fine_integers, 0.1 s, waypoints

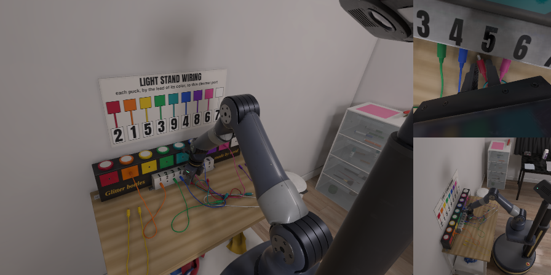R 621 -1 15, 18 11 -98, 49 -87 -1, 18. Base. Camera -84 386 712, 73 -49 -49, -53 -85 5
62102,-112,1478,-29608,-7792,-3108,1840,0,0,0

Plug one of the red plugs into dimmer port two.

62113,-115,1504,-29691,-7571,-3166,40,6,54,1
